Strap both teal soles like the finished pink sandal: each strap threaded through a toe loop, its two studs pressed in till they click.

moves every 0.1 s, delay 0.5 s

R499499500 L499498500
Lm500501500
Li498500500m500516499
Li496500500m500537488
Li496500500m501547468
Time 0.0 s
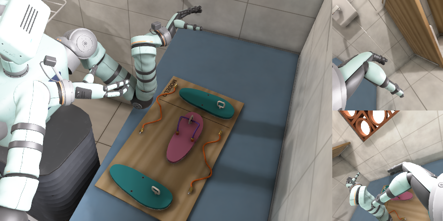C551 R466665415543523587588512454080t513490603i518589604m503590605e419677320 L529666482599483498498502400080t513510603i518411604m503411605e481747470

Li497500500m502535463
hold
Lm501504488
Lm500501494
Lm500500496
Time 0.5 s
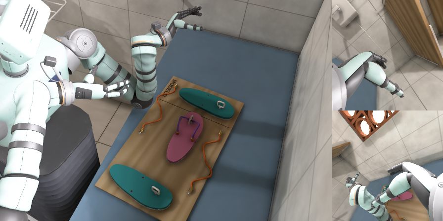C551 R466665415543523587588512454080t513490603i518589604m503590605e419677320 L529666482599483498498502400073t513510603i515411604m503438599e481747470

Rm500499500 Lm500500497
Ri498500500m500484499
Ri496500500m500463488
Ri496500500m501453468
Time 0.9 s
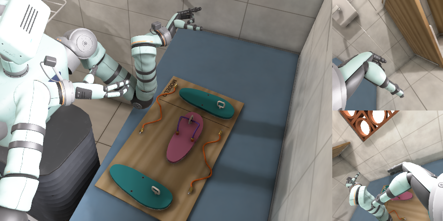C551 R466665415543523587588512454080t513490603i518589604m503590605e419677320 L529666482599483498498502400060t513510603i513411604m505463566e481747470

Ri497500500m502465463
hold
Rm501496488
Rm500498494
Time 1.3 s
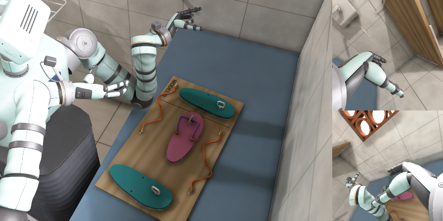C551 R466665415543523587588512454080t513490603i517589604m503580605e419677320 L529666482599483498498502400061t513511603i513411604m505463562e481747470

Rm500500496
R498499501m500500497
R497501502501499502500
R496504503504497505500e498504499
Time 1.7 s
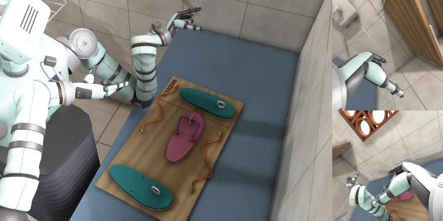C551 R466665415543523587588512454060t513490603i513589604m505537568e419677320 L529666482599483498498502400061t513511603i513411604m505463562e481747470

R495507505506496509500e498505497
R492510506508495513500e498507497
R489513508511493516500e497510496
R486514510515492520500e496511496
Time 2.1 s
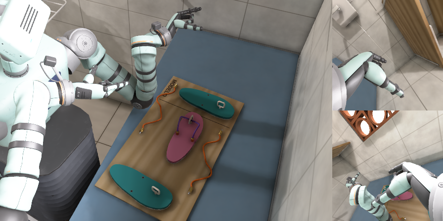C551 R466665416543523588588513454060t513489603i513589604m505537563e419677320 L529666482599483498498502400061t513511603i513411604m505463562e481747470

R483514511518492525500e496512495
R480511511520491529500e495513495
R478508511523491532500e493513494
R477504510526492536500e493515495
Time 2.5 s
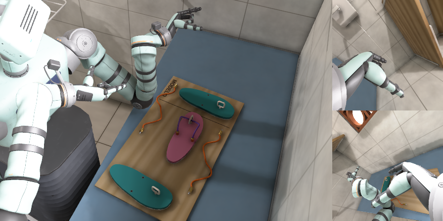C551 R463669418533519592587532462060t513489603i513589604m505537562e418679319 L529666482599483498498502400061t513511603i513411604m505463562e481747470

R477498508529493541500e493518495
R479491506532494545500e492517494
R483485502534496548500e490517494
R490481497535497552500e490519494
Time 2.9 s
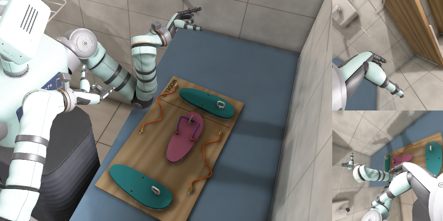C551 R455675423517500599569572488060t513489603i513589604m505537562e417684317 L529666482599483497498502400061t513511603i513411604m505463562e481747470

R498478492536498555500e490520495
R507478487537499557500e490522496 L498499501
R516481481538500559500e489522496
R524487476538501561500e488523496
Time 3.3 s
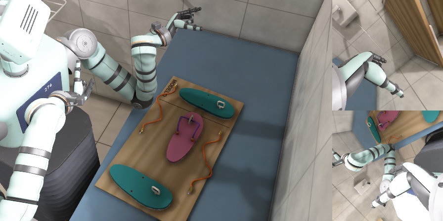C551 R446672426520466592510594533060t513489603i513589604m505537562e413690315 L529666482599483497498502400061t513511603i513411604m505463562e481747470

R531496472537502561500
R535507469537504561500
R535518468536505561500
R533529469535505560500e486518498
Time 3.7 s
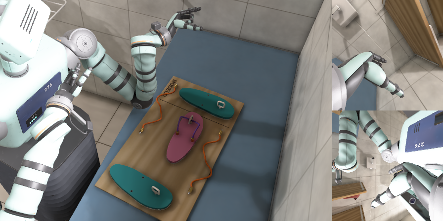C551 R448663420557453568446541574060t513489603i513589604m505537562e408697312 L529666482599483497498502400061t513511603i513411604m505463562e481747470

R528538472533506557500e487519499
R521545475530506555500e487516499
R514549479528507553500
R506550483525507550500e488510499
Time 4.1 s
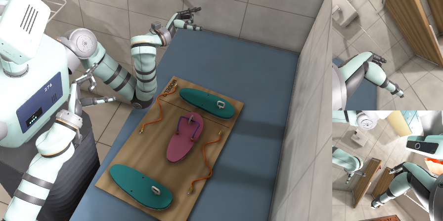C551 R464665407588494547458444571060t513489603i513589604m505537562e403705310 L529666482599483497498502400061t513511603i513411604m505463562e481747470

R499549487523507546500e488509499
R493545491520507542500e489508499
R488540494516506538500e491506500
R485535496513505534500e492504500
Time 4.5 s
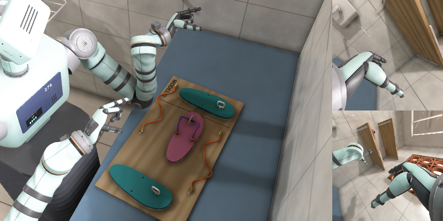C551 R475686394573545551533411532060t513489603i513589604m505537562e396712309 L529666482599483497498502400061t513511603i513411604m505463562e481747470

R485529498511504529500e493503500
R486523500509503524500e495503500
R487517500507502519500e496502500
R490511500504502513500e497502500
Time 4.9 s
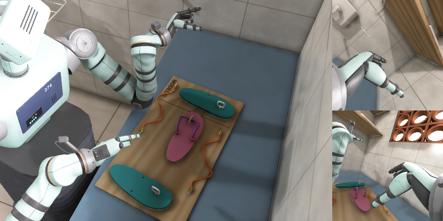C551 R473708389539566564586448500060t513489603i513589604m505537562e391716309 L529666482599483497498502400061t513511603i513411604m505463562e481747470

R494506501502501508500e499501500
R497502501501500504500
hold
R499498501
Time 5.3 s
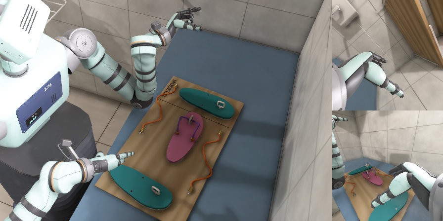C551 R466721389515565574599489490060t513489603i513589604m505537562e387719309 L529666482599483498498502400061t513511603i513411604m505463562e481747470

hold
hold
hold
R499498501
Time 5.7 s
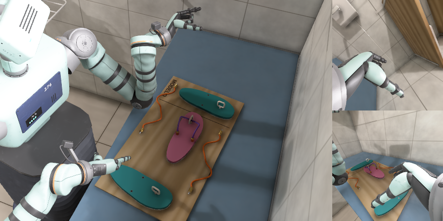C551 R464724389509564576599500488060t513489603i513589604m505537562e386719309 L529666482599483498498502400061t513511603i513411604m505463562e481747470

R498497501
hold
R499498501
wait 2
Le502500505
Le509496524
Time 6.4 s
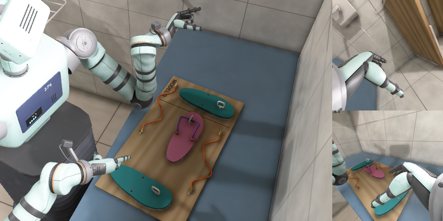C551 R464723389509564576599500488060t513489603i513589604m505537562e386719308 L529666482599483498498502400061t513511603i513411604m505463562e481747470

Le514491542
Le514486547
Le513483544
Le511480541
Le509479536
Le505484525
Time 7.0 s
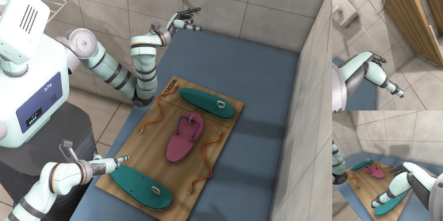C551 R464723389509564576599500488060t513489603i513589604m505537562e386719308 L529666482599483498498502400061t513511603i513411604m505463562e482747475

hold
hold
hold
Rt500505501i500496501 L501500497502502501500t500495501i500504501
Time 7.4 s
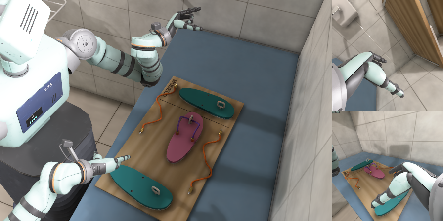C551 R464723389509564576599500488060t513489603i513589604m505537562e386719308 L529666482598483498498502400061t513511603i513411604m505463562e488739494

Rt500510501i500490501 L502502493504504503500t500490501i500510501
Rt500512501i500488501 L504504489507506505500t500488501i500512501e498504497
Rt500513500i500487500 L506505484509509507500t500487500i500513500e497506495
Rt500512500i500487500 L508506481511510509500t500488500i500513500e497506493
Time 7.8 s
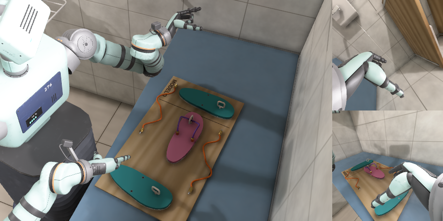C551 R464723389509564576599500488060t513489603i513589604m505537562e386719308 L529666482599483498498502400061t513511603i513411604m505463562e489735501

Rt500512500i500487500 L508507481512511509500t500488500i500512500e497507492
Rt500505500i500495500 L508507481512511509500t500487500i500512500e497508490
Rt500511499i500491499m500500499 L509507480512511509500t500489500i500512500e499504492
Rt500499500i500498500m500501500 L509507480512511508500t500491500i500505500
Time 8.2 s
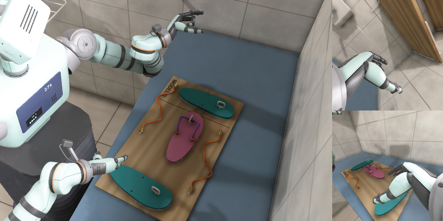C551 R464723389509564576599500488046t513498605i513579605m505537562e386719308 L530668479599488491492508401047t513502605i513421605m505463562e489736501

Rt500503500i500497500m500500501 L509507480512511509500t500498500i500505500
Rt500502500i500497500m500500501 L509506481511511509500t500497500
Rt501519496i502482496m500500498 L509506480511511509500t500497499i500505499
Rt500501500i500499500m500500499 L509507480512511509500t501486496i502513496m500500498e506491502
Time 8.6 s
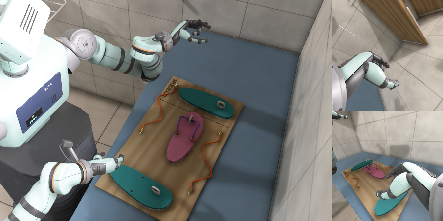C551 R464723389509564576599500488026t513512605i513565605m505537562e386719308 L535672470597505475474523406025t513487605i513436605m505463562e488739497

Rt500506499i500497499 L509507480512511509500t500498500i500502500m499500500e507489503
Rt499494502i498509502m500500501 L509506480512511509500t500492498i500507498m500500499
Rt500496501 L509507479512511509500t499505502i498493502m500500501
L508508480511511509500
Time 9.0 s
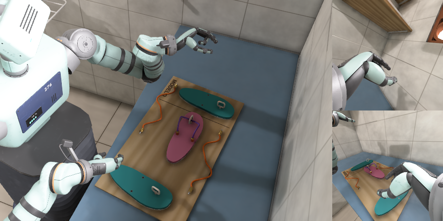C551 R464723389509564576599500488021t513515604i513561605m505537563e386719308 L539676460589524462456534417014t513480605i513444605m505463562e489738496

Rt500498500i500502500 L507508482511512508500
L504509483511513508500
L502510484510513508500i500499500e504491504
L501511484510513508500
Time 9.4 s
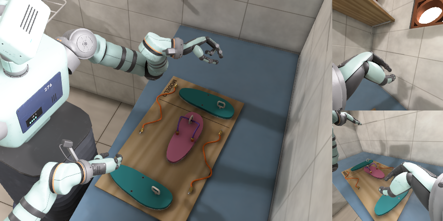C551 R464723389509564576599500488011t513522604i513556604m505537562e386719308 L544681450578543454438541433003t513473603i514450604m505463562e492734495

L501512485510513507500
L501512485510513507500
L501512484510514508500
L501512484510513508500
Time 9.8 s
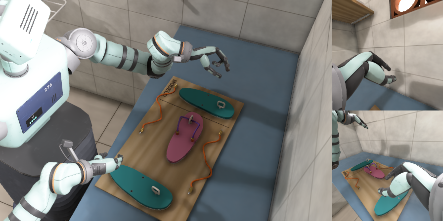C551 R464723389509564576599500488017t513518604i513561605m505537562e386719308 L547686441562561451422542453009t512476605i513445605m505463562e494730494

L501512484510513508500
L501512484510513507500
L501512484510513507500
L501512483510513508500
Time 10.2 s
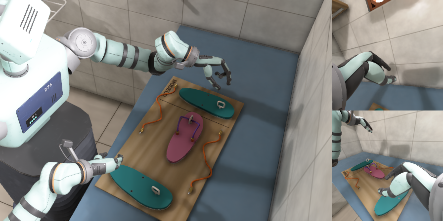C551 R464723389509564576599500488018t513518604i513561605m505537562e386719308 L547692434544575451410537477010t512477605i513445605m505463562e496727495

L501512483509514508500
L500512485508514508500
L500512487507514508500
L499512488505515508500
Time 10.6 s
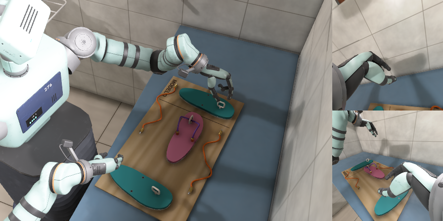C551 R464723389509564576599500488018t513518604i513561605m505537562e386719308 L548699427524587457404528501010t512477605i513445605m505463562e498723493

L499511489503515509500
L499511489502515509500
L498512489502515509500
L498512489502515509500
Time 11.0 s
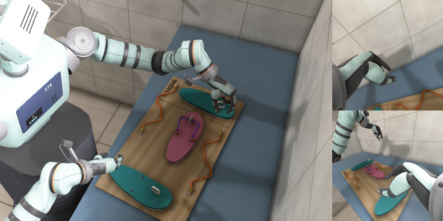C551 R464723389509564576599500488018t513518604i513561605m505537562e386719308 L548706419505595468404513525010t512477605i513445605m505463562e500719488

L498512489502516509500
L498511489501515509500
L499510489500514508500
L500508491496513507500
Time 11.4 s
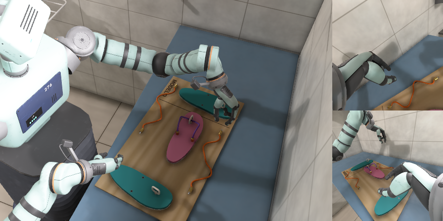C551 R464723389509564576599500488018t513518604i513561605m505537562e386719308 L548712414485596475412498547010t512477605i513445605m505463562e501717483

L501506491491511507500
L503504492488510506500
L504503493486509506500
L504503493486508506500
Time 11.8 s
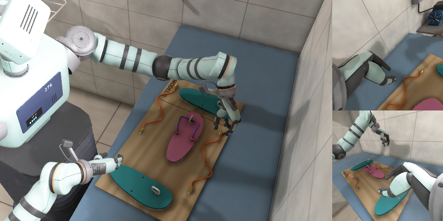C551 R464723389509564576599500488018t513518604i513561605m505537562e386719308 L547718409466592483427485566010t512477605i513445605m505463562e502714476

L503502494487507505500
L502501496490505504500
L500501497494503502500
hold
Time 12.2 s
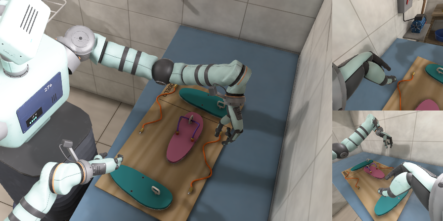C551 R464723389509564576599500488018t513518604i513561605m505537562e386719308 L547721405453586481442486581010t512477605i513445605m505463562e501713470

L499498501499500500500
L499498501
hold
hold
